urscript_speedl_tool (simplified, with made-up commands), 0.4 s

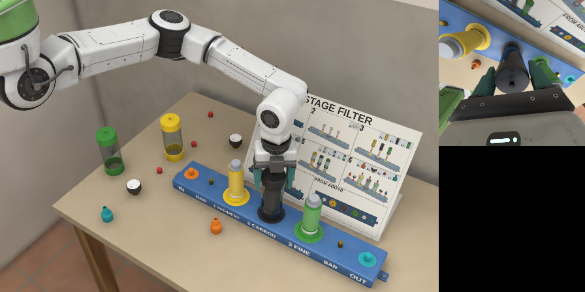R 107 848 789, 0 100 -1, 100 0 2, 68. Base. Camera 1002, -2 68 74, 100 3 0

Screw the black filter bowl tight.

speedl(in_tool([0.000, 0.000, 0.000, 0.00, 0.00, -0.01]), a=5)
rq_move(102)
set_base([0.000, 0.000, 0.000])
